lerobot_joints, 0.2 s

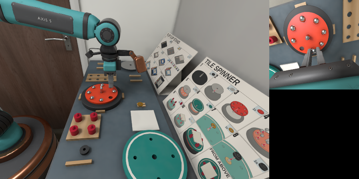R joints 25 8 91 0 80 -5, 679 -291 92, 0 0 -100, 35 94 0, 16. Base. Camera 526 -763 422, 42 69 -59, 88 -46 7
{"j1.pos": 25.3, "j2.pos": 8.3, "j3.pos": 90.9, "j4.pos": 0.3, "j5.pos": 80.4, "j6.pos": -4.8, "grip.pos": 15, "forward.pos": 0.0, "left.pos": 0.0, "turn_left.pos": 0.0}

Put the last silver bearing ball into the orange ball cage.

{"j1.pos": 28.9, "j2.pos": 8.8, "j3.pos": 91.7, "j4.pos": -0.2, "j5.pos": 79.1, "j6.pos": -8.3, "grip.pos": 10, "forward.pos": 0.0, "left.pos": 0.2, "turn_left.pos": 0.0}
